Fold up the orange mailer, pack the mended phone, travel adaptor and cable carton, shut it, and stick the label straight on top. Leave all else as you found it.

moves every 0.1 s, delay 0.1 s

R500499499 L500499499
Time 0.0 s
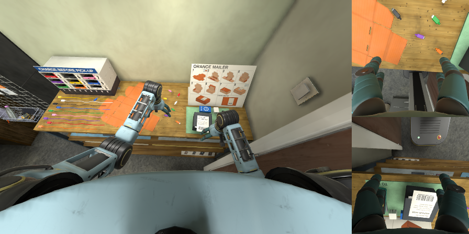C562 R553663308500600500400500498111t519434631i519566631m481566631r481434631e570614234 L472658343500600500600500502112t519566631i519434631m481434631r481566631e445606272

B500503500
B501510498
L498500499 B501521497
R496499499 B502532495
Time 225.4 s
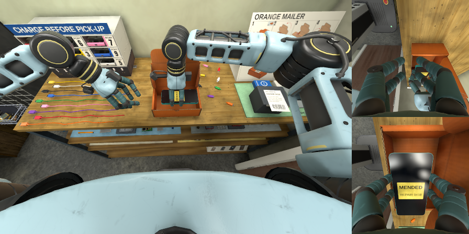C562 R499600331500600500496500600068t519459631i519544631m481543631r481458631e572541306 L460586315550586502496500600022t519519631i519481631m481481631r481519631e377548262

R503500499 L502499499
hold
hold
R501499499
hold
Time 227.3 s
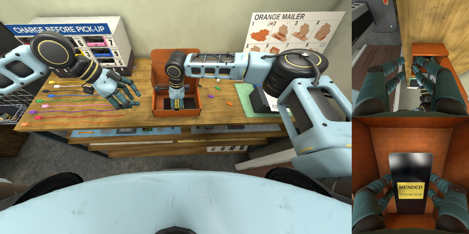C562 R500620335500600500494500600073t519457631i519546631m481546631r481456631e569550307 L460586315550586502496500600022t519519631i519481631m481481631r481519631e377548263

Ri500512500m500507500
Ri500511499m500503500r500495500
Ri500507499
Rt499499500
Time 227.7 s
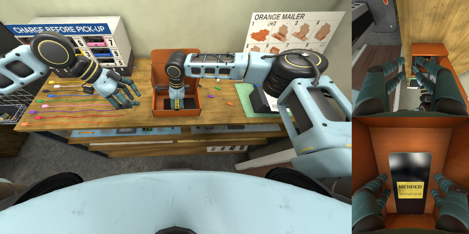C562 R500620335500600500494500600094t519447631i519557631m481553631r481448631e569550307 L460586315550586502496500600022t519519631i519481631m481481631r481519631e377548263

Rt499501501i500497500
Rt500501500i500496500
hold
Rt500502500m500496500r500503500
Rt500506501i500492502m500490501r500510501
R501496499t500500501i500498500m500501500r500499500
R501489499t500498500
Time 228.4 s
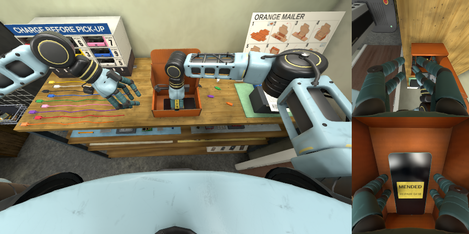C562 R500620335500600500494500600088t519449631i519553632m481549631r481450632e569550307 L460586315550586502496500600022t519519631i519481631m481481631r481519631e377548263

R501477499r500495499
R501464499
R501455497
R501451492e505476498
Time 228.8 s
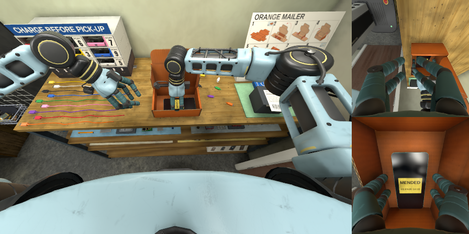C562 R500613335500600500494500600088t519447631i519552631m481552631r481448631e570547307 L460586315550586502496500600022t519519631i519481631m481481631r481519631e377548262

R507458484t500511500i500489500m500489500r500512500
R518473475
R532487466t500511500i500489500m500489500r500512500
R544494460t500501500i500497500m500497500r500504500
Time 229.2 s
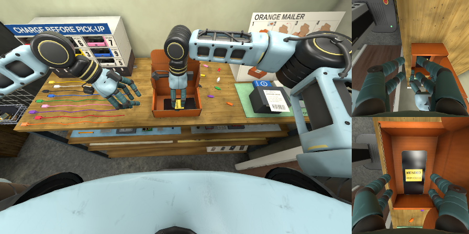C562 R502600331500600500494500600074t519455632i519545632m481546631r481455631e574540306 L460586315550586502496500600022t519519631i519481631m481481631r481519631e377548263

R554496462499501500500t500509499i500486499m500486499r500514499
R561498469t500502500i500497500m500497500r500503500
R566499483498501500500t500511499i500486498m500485498r500515498e557502465
R569499497498501499500t500499500i500503500m500503500r500496500e552501462
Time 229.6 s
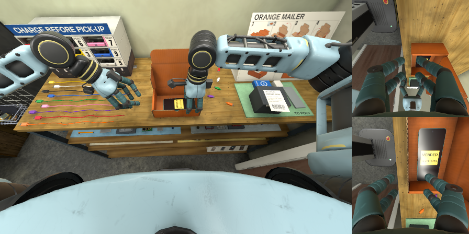C562 R517598319499600501495499600056t519463631i519535631m481536631r481465631e592540299 L460586315550586502496500600022t519519631i519481631m481481631r481519631e377548263

R569498511497501499500
R567497522498501499500
R564496530498501499500m500503500
R562495535499502499500
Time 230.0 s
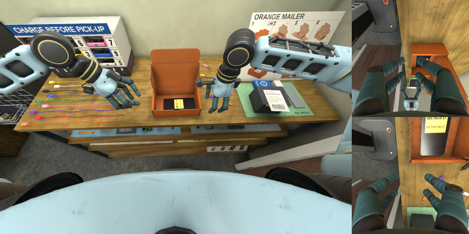C562 R540597321499600498496502600058t519462631i519537631m481537631r481463631e608541287 L460586316550586502496500600022t519519631i519481631m481481631r481519631e376548263

R561495537
R561495538499501499500
R562495537499501499500e505499493
R562495537e502498497
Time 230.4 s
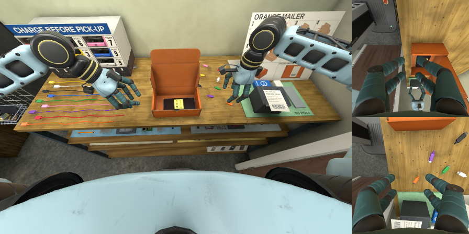C562 R560595334499600497497503600059t519462631i519538631m481538631r481462631e613542280 L460586316550586502496500600022t519519631i519481631m481481631r481519631e376548263

R561495538500501499500e498496502
R561494538500501499500
R561495538
R561494538500501499500
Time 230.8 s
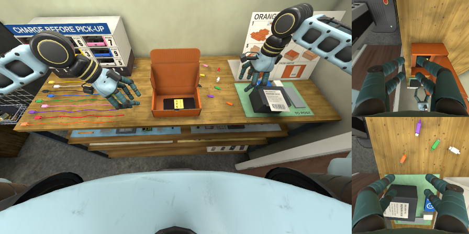C562 R580593346499600495498505600059t519462631i519538631m481538631r481462631e613541280 L460586316550586502496500600022t519519631i519481631m481481631r481519631e376548263

R561495538500502498500
R561496538
R557505534500501498500
R550520529500501499500
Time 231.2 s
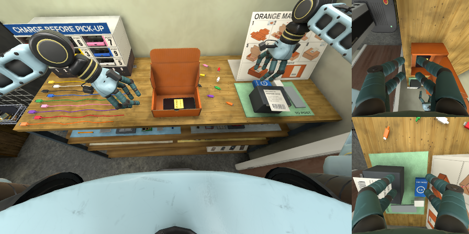C562 R600591360499600494500506600059t519462631i519538631m481538631r481462631e608541286 L460585316550586502496500600022t519519631i519481631m481481631r481519631e376548263

R537533519
R522540509
R510534501
hold
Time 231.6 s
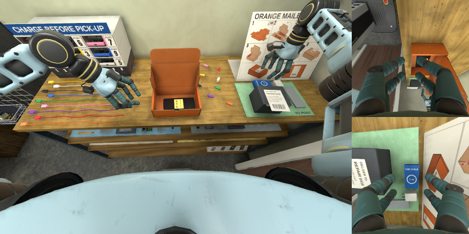C562 R614600367498600493501507600059t519462631i519538631m481538631r481462631e596545296 L460585315550586502496500600022t519519631i519481631m481481631r481519631e376548262

R501508498
R500502498500500499500
hold
hold
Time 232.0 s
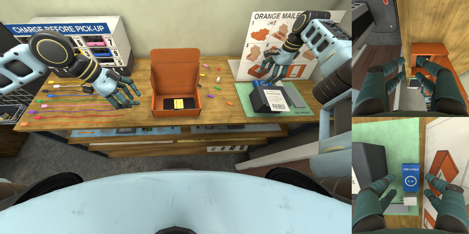C562 R615605368500600494501506600059t519462631i519538631m481538631r481462631e596547296 L460585315550586502496500600022t519519631i519481631m481481631r481519631e376548263

hold
R499499498
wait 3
R504503497504500500500t500503500i500496500m500496500r500504500
R508507496507501500500t500506499i500491499m500491499r500509499
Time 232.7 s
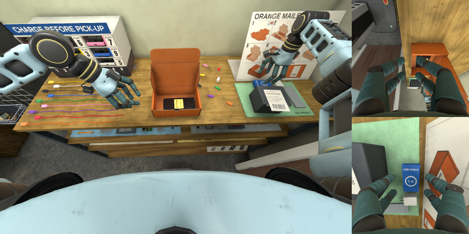C562 R614605368500600494501506600059t519462631i519538631m481538631r481462631e596547296 L460585315550586502496500600022t519519631i519481631m481481631r481519631e376548263

R508513495t500502500i500497500m500497500r500503500
R505518496i500501500m500501500r500499500e507504494 L500499498
R501523498
R499525499
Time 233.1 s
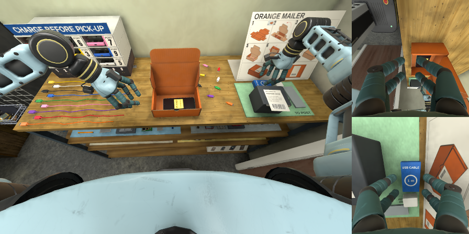C562 R617609367500600500502500600052t519465631i519533631m481533631r481466631e602548292 L460585315550586502496500600022t519519631i519481631m481481631r481519631e376548263

R499522499
R499516499
hold
hold
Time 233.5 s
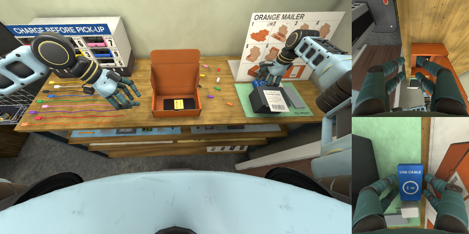C562 R617617367500600500502500600054t519465631i519535631m481535631r481464631e601552293 L460586315550586502496500600022t519519631i519481631m481481631r481519631e376548262

hold
Rt500506500i500494500m500494500r500506500
R500500498t500512500i500488500m500488500r500512500
Rt500512500i500488500m500488500r500512500
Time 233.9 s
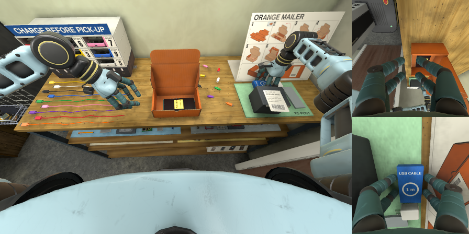C562 R617618367500600500502500600049t519468631i519533631m481533631r481467631e601552293 L460586315550586502496500600022t519519631i519481631m481481631r481519631e376548262

Rt500501500i500498500m500498500r500501500
Rt500503499i500492498m500493498r500505499 L500500499
Rt500506497i500487496m500487496r500510497
Rt500508498i500486497r500512498
Ri500488497m500488497r500512497
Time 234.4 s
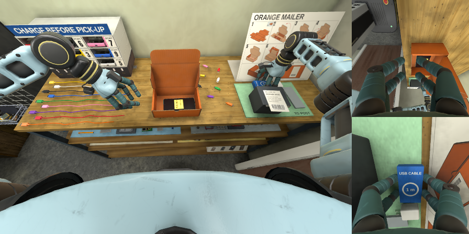C562 R617618367500600500502500600043t519470631i519530631m481530631r481470631e601552293 L460586315550586502496500600022t519519631i519481631m481481631r481519631e376548262

Rm500489498
hold
R499498499
R499495499
R499490499
R499477498
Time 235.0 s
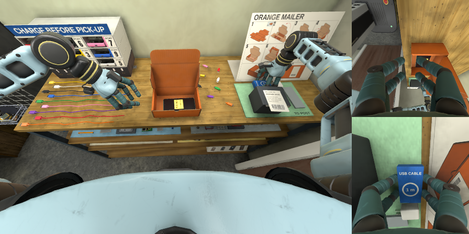C562 R617618367500600500502500600042t519471631i519530631m481529631r481471631e601552293 L460586315550586502496500600022t519519631i519481631m481481631r481519631e376548262

R499462498
R498446497501499500500
R494437495500497500500
R481442487500490500500
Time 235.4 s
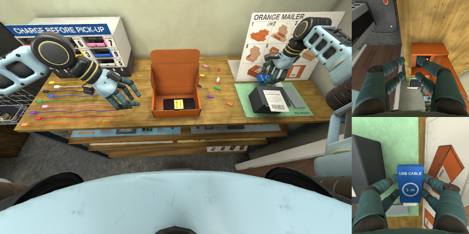C562 R616605367500600500501500600042t519471631i519530631m481529631r481471631e603548291 L460586315550586502496500600022t519519631i519481631m481481631r481519631e376548262

R465454478500483500500e520480479
R451474469500478500500
R443490463499477500500
R439501461499476501500
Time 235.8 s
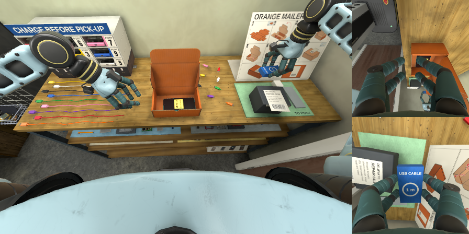C562 R605590360501600501482499598042t519471631i519530631m481529631r481471631e609541284 L460586315550586502496500600022t519519631i519481631m481481631r481519631e376548262

R437505461499476501500
R437507461499476501500
R437507460499476501500
R437507460499475501500e502500497
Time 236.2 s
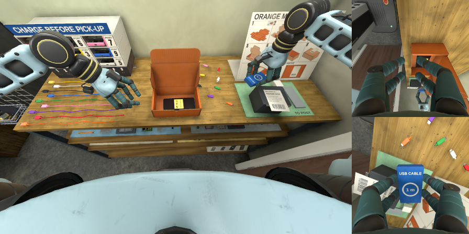C562 R585592348501600501456499590042t519471631i519530631m481529631r481471631e615541277 L460586315550586502496500600022t519519631i519481631m481481631r481519631e376548263

R437507460499475501500e498499503
R437507461499475501500e495497507
R436508461498476501500
R437507461498476501500
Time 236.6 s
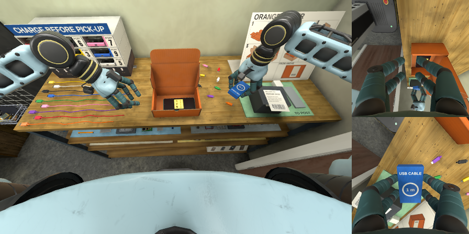C562 R564594335501600502433499574042t519471631i519530631m481529631r481471631e615541277 L460586315550586502496500600022t519519631i519481631m481481631r481519631e376548263

R436507461499476501500
R435506463499475501500
R434506466499475501500
R432505474499475501500e462496537
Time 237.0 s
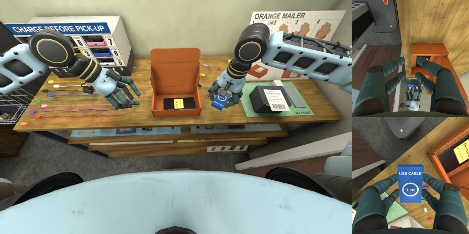C562 R543596323501600501415500553042t519471631i519530631m481529631r481471631e610541284 L460585316550586502496500600022t519519631i519481631m481481631r481519631e376548263

R430503482499476501500
R428502494499476501500
R428502505499475501500
R429503516500475501500
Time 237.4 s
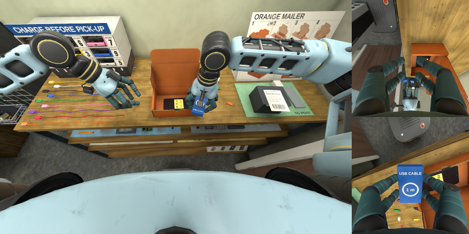C562 R520597318501600500404501527042t519471631i519530631m481529631r481471631e596540297 L460586316550587502496500600022t519519631i519481631m481481631r481519631e377548263

R433503523500476501500e436502525
R443503524500479502500e441501518
R455502521500483502500e454502511
R472502513501489502500
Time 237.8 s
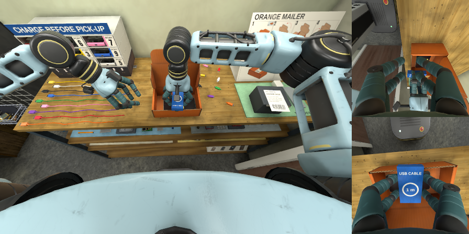C562 R499598326501600499400501501042t519471631i519530631m481529631r481471631e575540306 L460586315550586502496500600022t519519631i519481631m481481631r481519631e377548262

hold
R496500501501498501500
hold
hold
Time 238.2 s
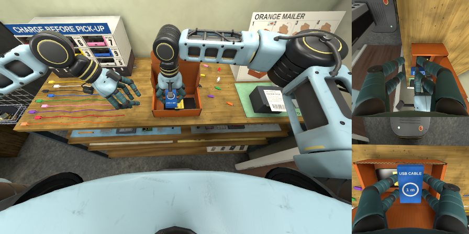C562 R494598328500600500400500494042t519471631i519530631m481529631r481471631e567541307 L460586315550586502496500600022t519519631i519481631m481481631r481519631e377548263

hold
R499508506503500500500
R498517513506501501500
R498529512
R499536507
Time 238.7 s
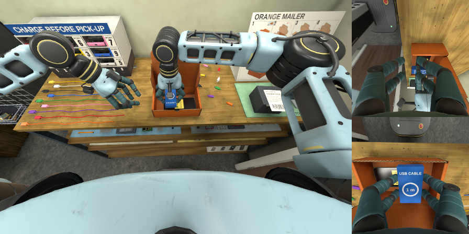C562 R493601330500600503400500494042t519471631i519530631m481529631r481471631e567541307 L460586315550586502496500600022t519519631i519481631m481481631r481519631e377548263

R501536502
R501531499
R501522499
R501514499t500505499i500491498m500491498r500508498
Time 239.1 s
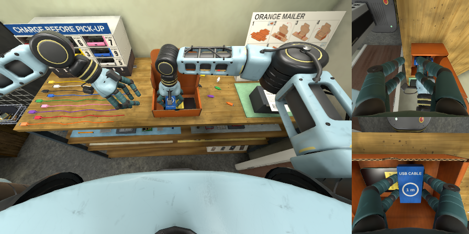C562 R493612332499600505400500495042t519471631i519530631m481529631r481471631e566547308 L460586315550586502496500600022t519519631i519481631m481481631r481519631e377548262

R501507499t500502500i500497500m500497500r500503500
Rt500499500i500501500m500501500r500499500
Rt500497500i500503500m500503500r500497500
Rt500495500i500505500m500505500r500495500
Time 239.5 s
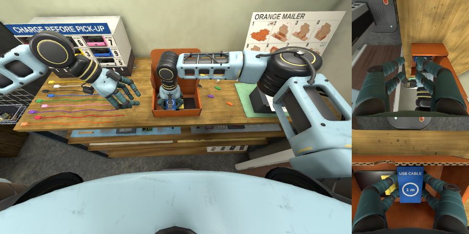C562 R493616332499600505400500495044t519470631i519531631m481531631r481469631e566549308 L460586315550586502496500600022t519519631i519481631m481481631r481519631e377548262

Rt500491500i500509500m500509500r500491500
Rt500493500i500507500m500507500r500493500
Rt500496500i500504500m500504500r500496500
hold
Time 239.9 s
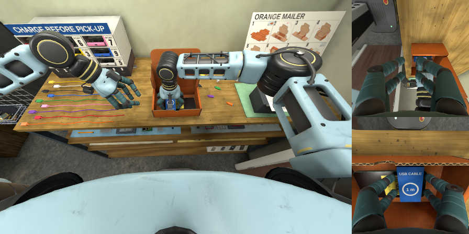C562 R493616332499600505400500495060t519462631i519538631m481538631r481462631e566549308 L460586315550586502496500600022t519519631i519481631m481481631r481519631e377548262

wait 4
L502499499
hold
hold
hold
R501493499
R501484499
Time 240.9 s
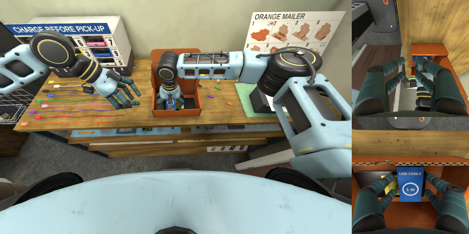C562 R493616332499600505400500495061t519461631i519539631m481539631r481461631e566549308 L460586315550586502496500600022t519519631i519481631m481481631r481519631e377548263

R501469499e500484500
R501459498e500479500
R501456494e502478499
R504461489t500501500i500498500m500498500r500502500e506481498
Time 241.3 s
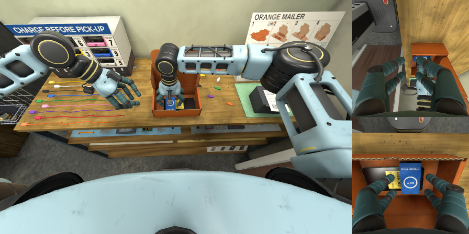C562 R493609332499600506400500495061t519461631i519539631m481539631r481461631e566545308 L460586315550586502496500600022t519519631i519481631m481481631r481519631e377548263

R517473485t500505500i500493500m500493500r500507500
R532484483t500501500i500499500m500499500r500501500
R550493482
R561496481
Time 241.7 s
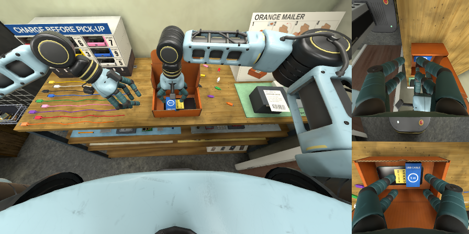C562 R497598328499600506400499495055t519464631i519535631m481535631r481465631e572540306 L460586315550586502496500600022t519519631i519481631m481481631r481519631e377548263

R568497484500504499500
R570498488500509498500e559498470
R571499496501517498500
R571499504501524497500
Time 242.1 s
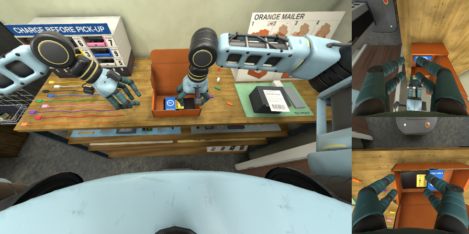C562 R518597323499600507400499499059t519462631i519537631m481537631r481463631e592540299 L460586315550586502496500600022t519519631i519481631m481481631r481519631e376548263

R570499512501529497500
R568498519502531496500
R567497524502532496500
R566497527503532496500e521500476
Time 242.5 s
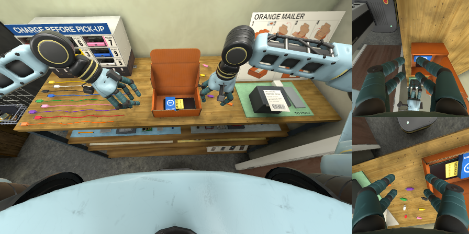C562 R541596327504600508404501528059t519462631i519537631m481537631r481463631e607540288 L460586316550586502496500600022t519519631i519481631m481481631r481519631e376548263

R566496528503533497500e517500479
R566496528503533497500e513501483
R566496528503532497500e511501485
R566496528503532496500e507501490
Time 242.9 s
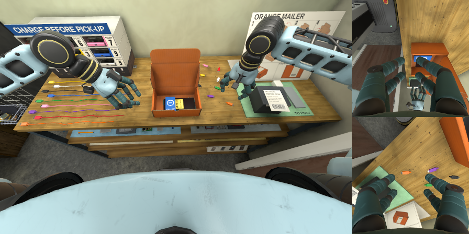C562 R563595336510599508421503561059t519462631i519537631m481537631r481463631e613541280 L460586316550586502496500600022t519519631i519481631m481481631r481519631e376548263

R566496529503532496500e504500494 L500500499
R566496529503532496500e500500500
R566497529503532496500e498498502
R566497528503532496500
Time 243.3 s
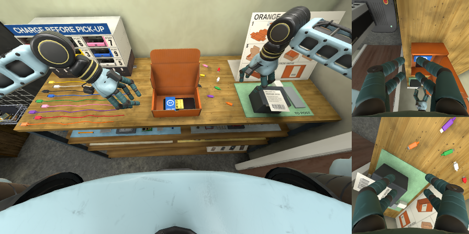C562 R584593346515599506448503585059t519462631i519537631m481537631r481463631e615541277 L460586316550586502496500600022t519519631i519481631m481481631r481519631e376548263

R566496529504532496500
R565496529504531496500
R565497528503524497500
R564500527502516497500
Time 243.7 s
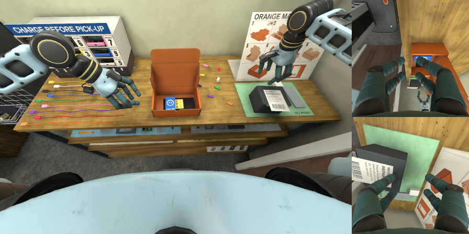C562 R606592356520598502482501598059t519462631i519537631m481537631r481463631e613540280 L460586315550586502496500600022t519519631i519481631m481481631r481519631e376548263

R560513524502509498500
R552527519
R538537511501501498500
R524537505
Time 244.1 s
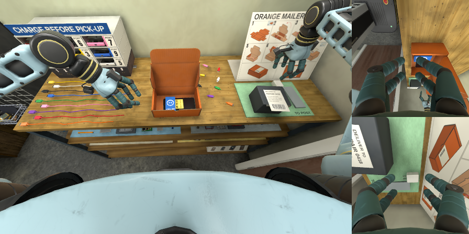C562 R626595365521598500497500600059t519462631i519537631m481537631r481463631e606542288 L460586315550586502496500600022t519519631i519481631m481481631r481519631e376548263

R511526501
hold
R501504498
hold
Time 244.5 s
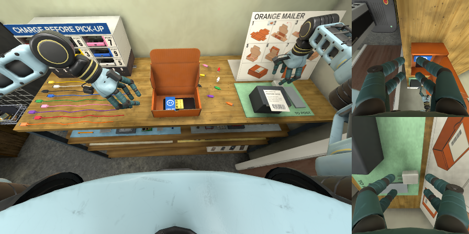C562 R632605366522598500497500600059t519462631i519537631m481537631r481463631e603547291 L460586315550586502496500600022t519519631i519481631m481481631r481519631e376548262

hold
hold
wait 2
R498499498 L499500499
L498500499
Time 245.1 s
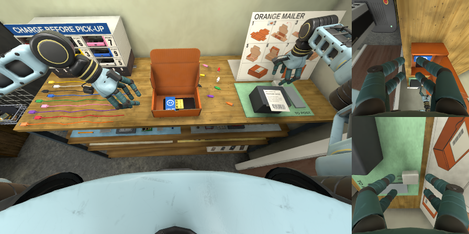C562 R632605366523597501497500600059t519462631i519537631m481537631r481463631e603547291 L460586315550586502496500600022t519519631i519481631m481481631r481519631e376548263

hold
hold
hold
R506509499500499500500
R512520500500497500500
